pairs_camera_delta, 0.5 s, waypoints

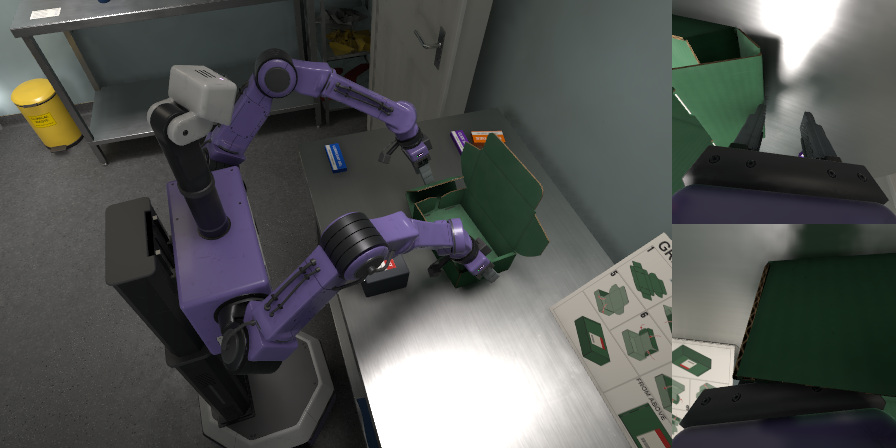R 384 120 1108, 64 44 63, -35 -57 74, 30. L 253 -144 1263, 42 63 66, -27 -61 75, 49. Base. Camera 1891, -2 -61 -80

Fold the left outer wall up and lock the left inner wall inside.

R: position x=+2 y=+6 z=+14 rotation rx=+0.2 ry=+2.3 rz=-0.5 grip=-1 | L: position x=+5 y=+4 z=-3 rotation rx=-1.2 ry=+0.8 rz=+0.1 grip=+1 | base forward=+0 left=+0 turn_left=+0.0
